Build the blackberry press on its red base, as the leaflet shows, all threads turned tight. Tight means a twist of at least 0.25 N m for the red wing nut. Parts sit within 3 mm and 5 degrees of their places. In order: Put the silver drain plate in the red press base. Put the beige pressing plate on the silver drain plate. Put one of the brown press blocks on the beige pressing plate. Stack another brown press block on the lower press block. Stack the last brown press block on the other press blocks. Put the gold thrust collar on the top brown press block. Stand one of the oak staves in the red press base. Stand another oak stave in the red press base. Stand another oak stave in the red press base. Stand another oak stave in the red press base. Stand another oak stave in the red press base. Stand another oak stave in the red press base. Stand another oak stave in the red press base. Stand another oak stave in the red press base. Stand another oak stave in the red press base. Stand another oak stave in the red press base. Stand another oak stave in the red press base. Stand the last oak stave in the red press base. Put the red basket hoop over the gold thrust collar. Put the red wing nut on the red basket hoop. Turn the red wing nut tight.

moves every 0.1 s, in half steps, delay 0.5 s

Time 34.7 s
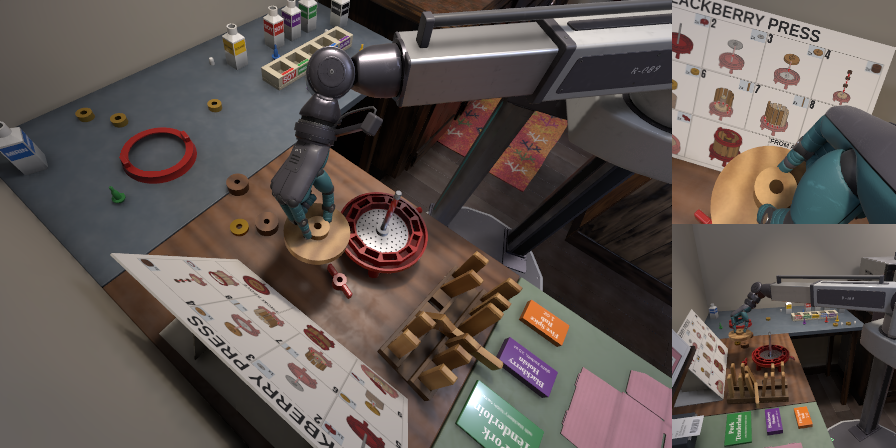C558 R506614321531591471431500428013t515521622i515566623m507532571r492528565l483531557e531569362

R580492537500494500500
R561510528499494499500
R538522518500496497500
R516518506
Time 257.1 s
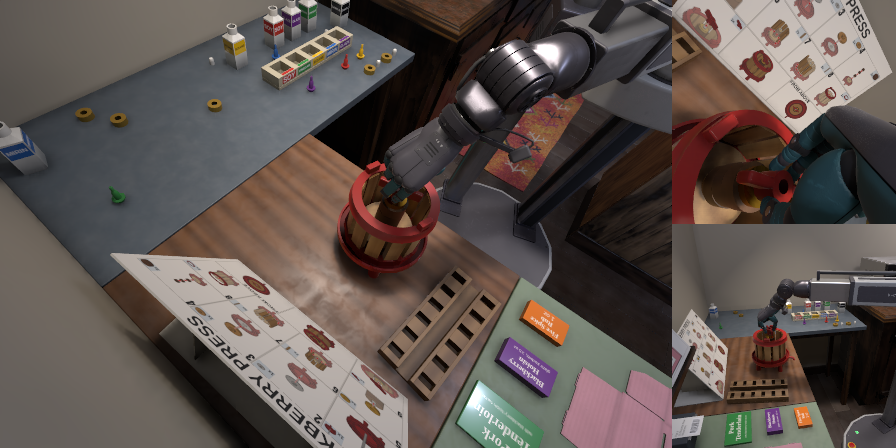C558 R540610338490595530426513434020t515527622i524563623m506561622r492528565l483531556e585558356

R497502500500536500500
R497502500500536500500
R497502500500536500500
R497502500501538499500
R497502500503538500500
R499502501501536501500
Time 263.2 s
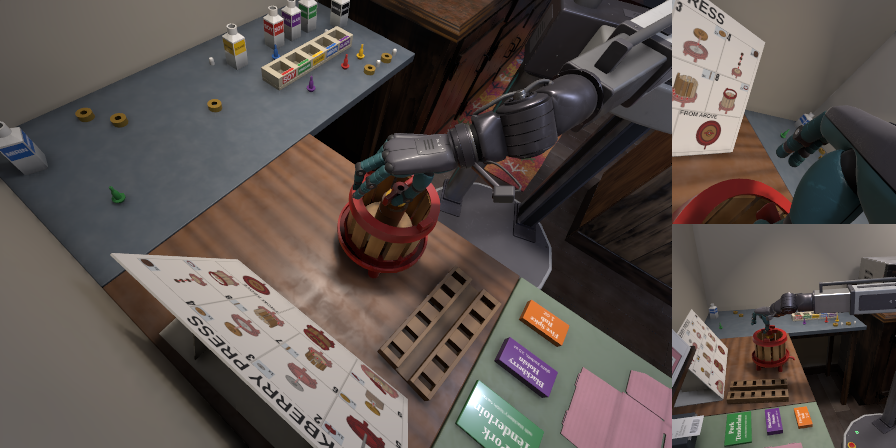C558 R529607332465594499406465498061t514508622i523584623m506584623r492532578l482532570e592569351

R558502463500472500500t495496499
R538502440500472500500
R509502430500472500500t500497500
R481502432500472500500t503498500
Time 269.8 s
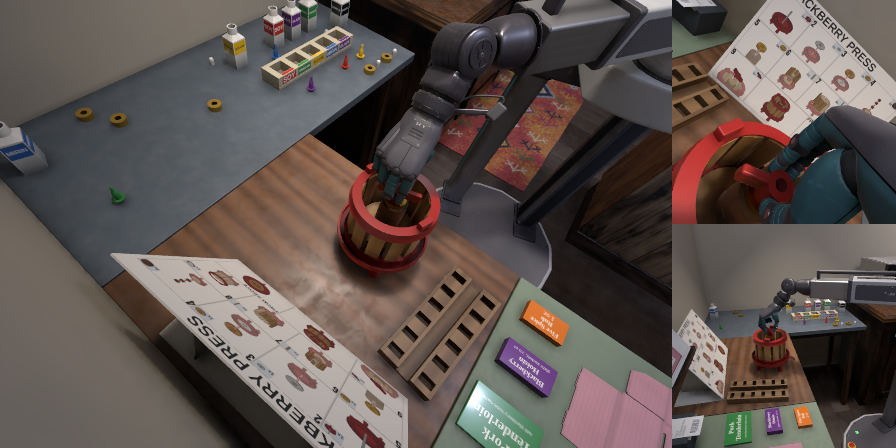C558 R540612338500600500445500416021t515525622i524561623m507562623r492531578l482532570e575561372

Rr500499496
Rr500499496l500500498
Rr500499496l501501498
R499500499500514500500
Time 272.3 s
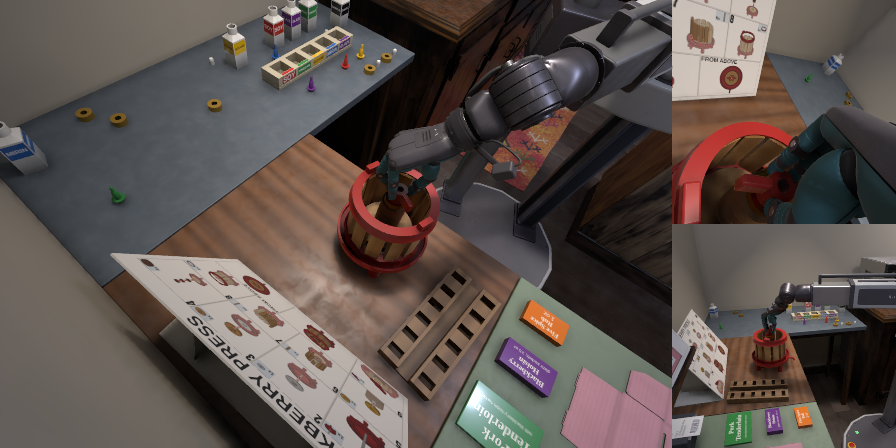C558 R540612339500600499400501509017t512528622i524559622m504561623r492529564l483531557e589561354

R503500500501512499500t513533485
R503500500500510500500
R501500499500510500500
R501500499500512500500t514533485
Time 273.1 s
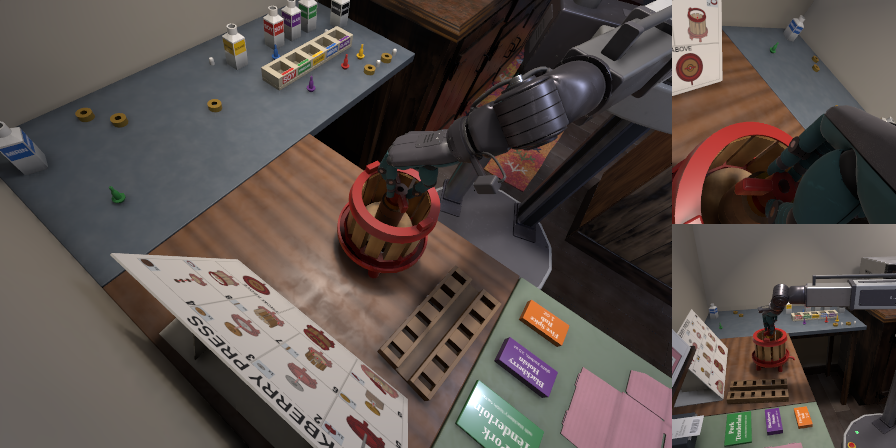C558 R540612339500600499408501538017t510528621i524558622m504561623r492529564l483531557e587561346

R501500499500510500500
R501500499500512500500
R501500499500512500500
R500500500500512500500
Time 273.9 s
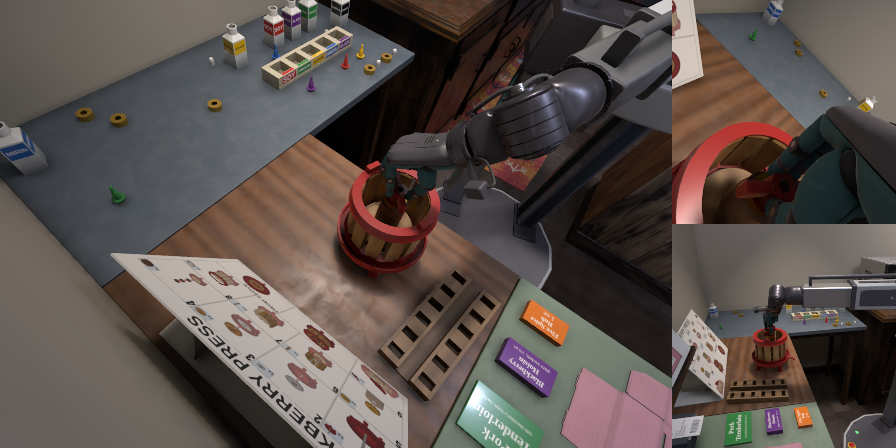C558 R540612338500600500414500552017t510528621i524558622m504562623r492529564l483531557e586561342

R500500494500518500500
R500500494500526500500
R500500497500530500500
R500500497500532500500t518534484i499482494m496481491
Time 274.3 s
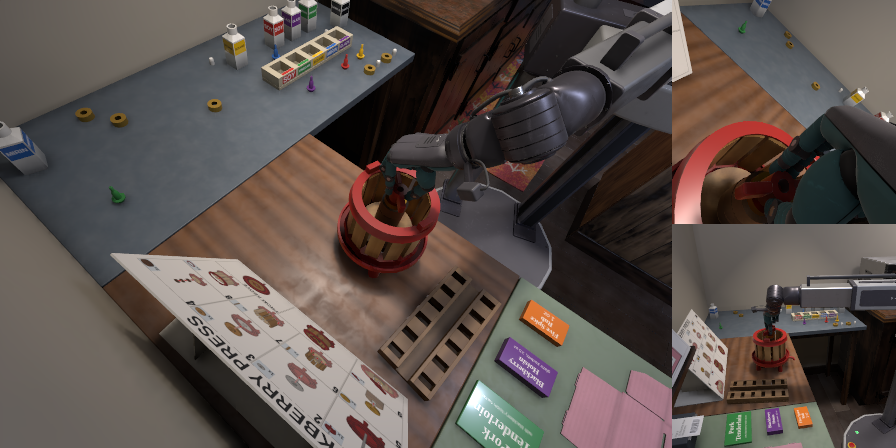C558 R540612339501600500419501558018t512528622i522561622m508562623r492529564l483531557e585561340

R501500496500524500500
hold
R500500497500498500500i498482494m495479490
hold
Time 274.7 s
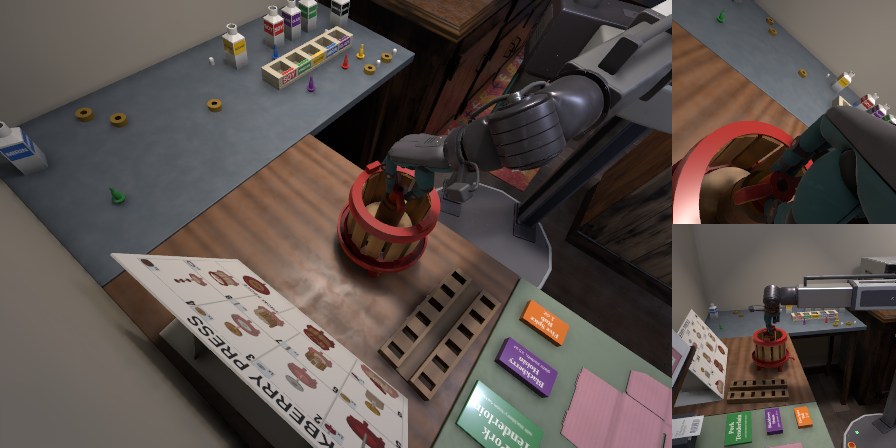C558 R540612339501600500428501569019t511528621i521561622m509562623r492529564l483531557e583561337

hold
Rt518534484m502483492
hold
R504500501t512529488i500486495m503486493
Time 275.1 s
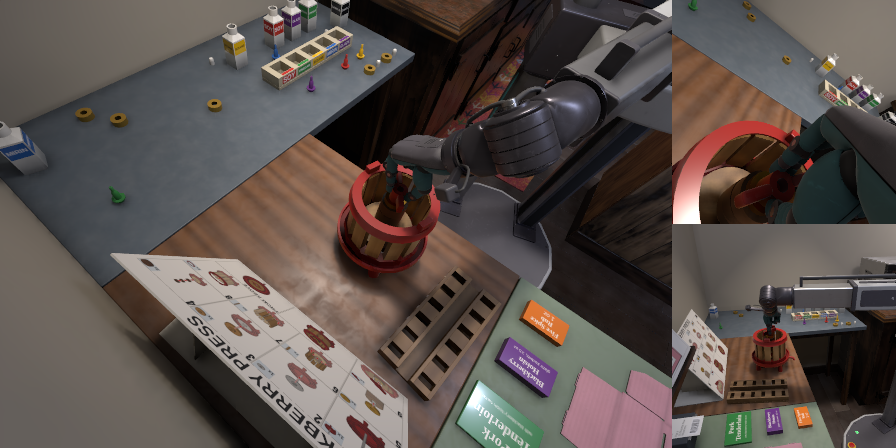C558 R540612339501600500437500577018t510528621i522560622m511563623r492529564l483531557e580561335

Rt505511497i500494499m500495498r500500499
R503498500t498500500i499500500m497500500r500500501l501500500
R501496499t499499500i499500500m497501500r499500500l499500500
Rt499499500i499500500r500500499l499500500
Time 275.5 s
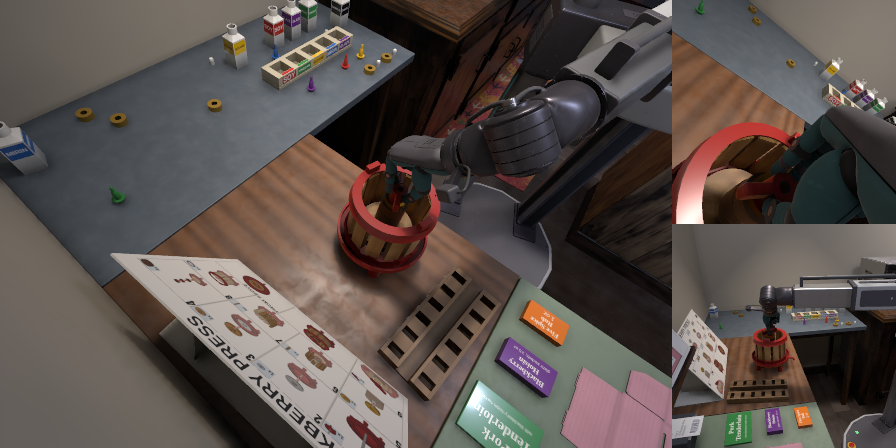C558 R540612339500600500434500575019t514527622i521561622m503562623r492529564l483531557e581561335

R503496500t500499499m499500499r500500499l500500501
R503494500t500498499i499503500m499501499l501500500
R501478499t501495499i500508500m499505499r500500503l501500502
R501456499t502495500i501512500m502508499r499501506l501499506
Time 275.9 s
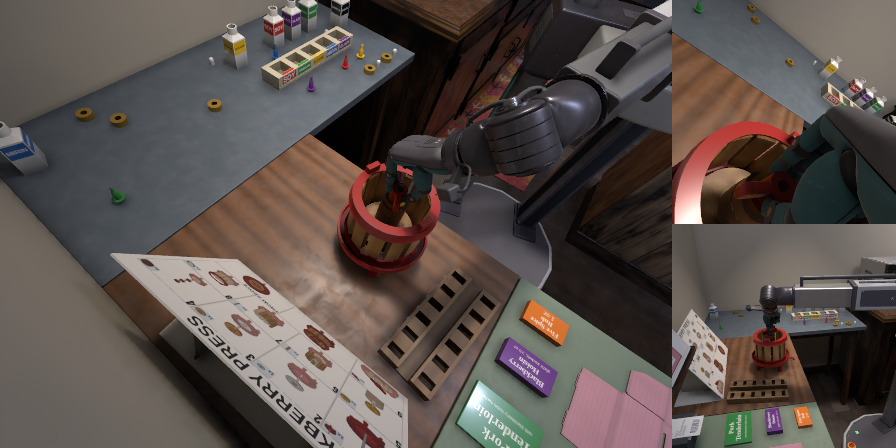C558 R540612339500600500435500576023t513526622i521562623m503564624r493529565l483531557e581561335

R504438501t502494501i502510500m502512499l500499508
R510430504t502494501i502510500m503512500l500500506
R526420513t501492500i502510499m503510500r500500506l500501504
R545418525t501490500i501511499m503509500r500500505
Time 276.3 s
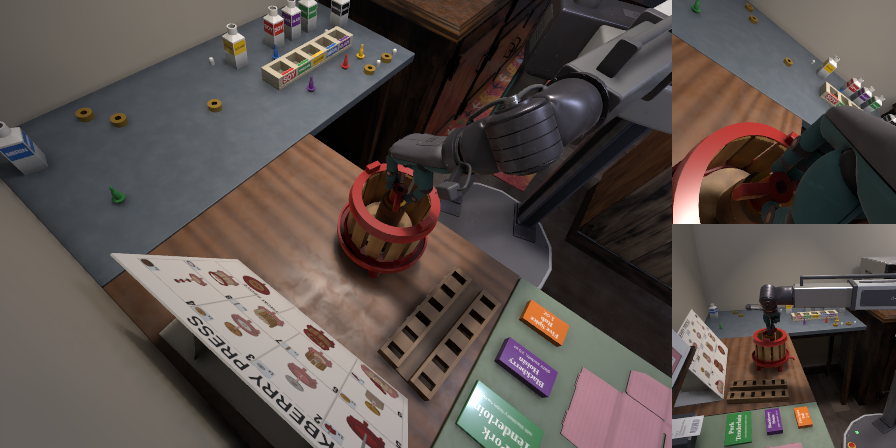C558 R540611339501600500436500576027t512524621i521564623m501567623r492529564l483531557e581561335

R561426534t500489500i501511499m502510500r500500505l500501502
R567440536t500489500i500511499m501511500r499502504l500501506
R560456532t500489500i500511498m500511500
R545472525t500489499i500511497m500511500r500501501l500501504
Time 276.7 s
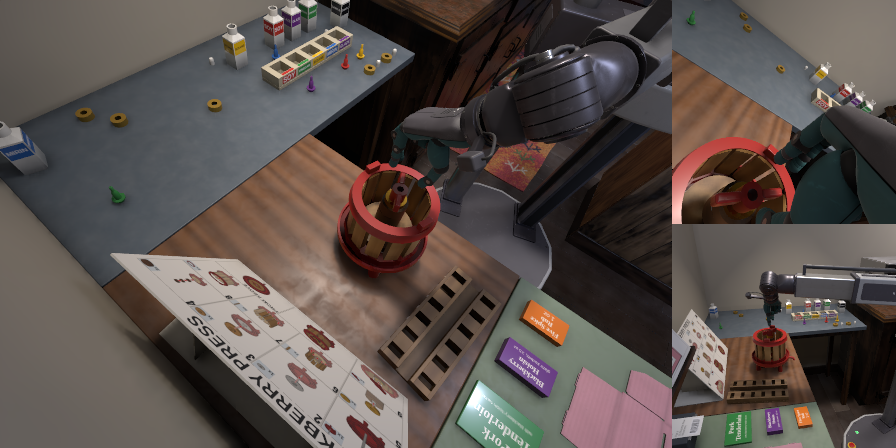C558 R542597340501600500436501576047t515516622i522578624m504580623r492530571l482530563e582550335

R525488511t500488500i500510497m500511500
R507498501i500507498
hold
hold
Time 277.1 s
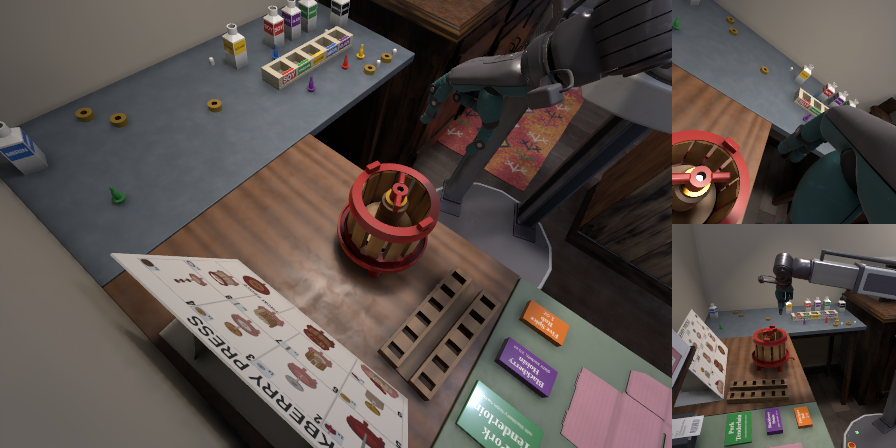C558 R555581348500600499435501576073t515504622i523591622m506593623r491531577l482532568e594537342

hold
hold
hold
hold
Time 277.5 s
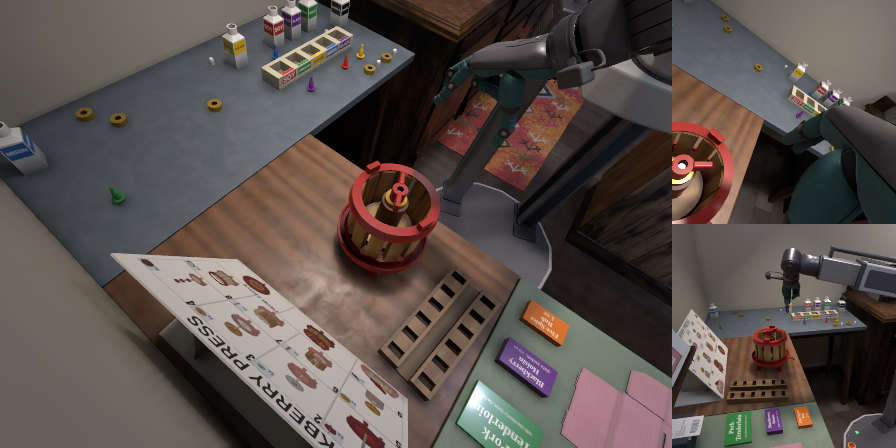C558 R560579350500600500435501576093t515491622i523603619m506605623r492531578l482532570e600534346

hold
hold
hold
hold
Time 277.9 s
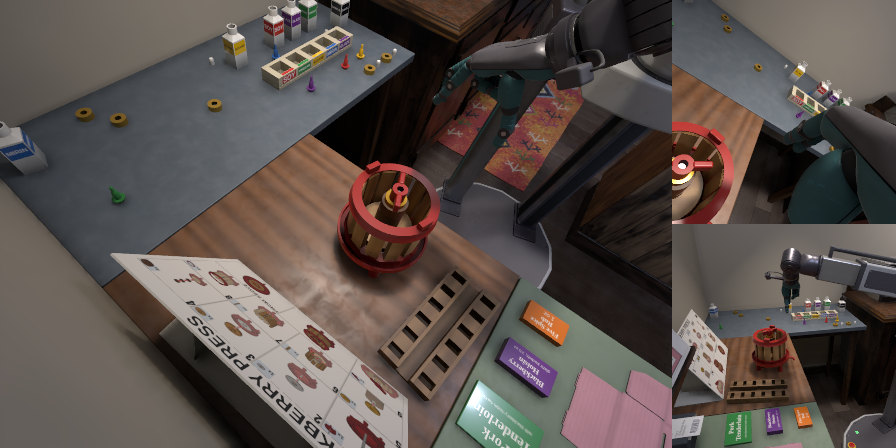C558 R560579350501600500436501576093t515490622i523603619m506605623r492531578l482532570e599534346

hold
hold
hold
hold
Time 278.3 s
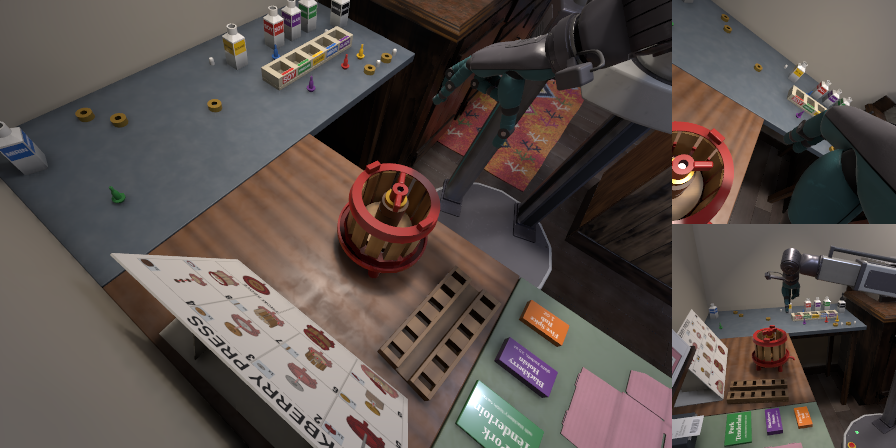C558 R560579350501600500435501576093t515490622i523603619m506605623r492531578l482532570e599534346

done
